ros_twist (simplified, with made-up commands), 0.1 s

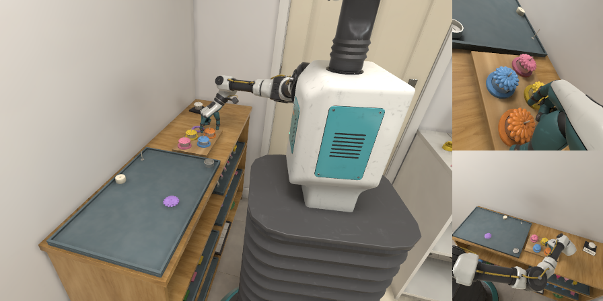R 379 -613 60, 1 1 -100, 82 58 1, 47, tips 14 4 125, 15 89 125, 7 44 73, -10 41 63, -22 39 59. Base. Camera 171 539 650, 9 -85 -52, -99 -13 4

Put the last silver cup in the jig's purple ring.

twist: {linear: {x: 0.000, y: 0.000, z: 0.000}, angular: {x: 0.00, y: 0.00, z: 0.00}}
gripper: {position: 0.047}
thumb: {thumb_x: 0.000, thumb_y: 0.000, thumb_z: 0.000}
index: {index_x: 0.000, index_y: 0.000, index_z: 0.000}
middle: {middle_x: 0.000, middle_y: 0.000, middle_z: 0.000}
ring: {ring_x: 0.000, ring_y: 0.000, ring_z: 0.011}
little: {little_x: 0.000, little_y: 0.000, little_z: 0.000}
cmd_vel: {linear: {x: 0.000, y: 0.000}, angular: {z: 0.00}}
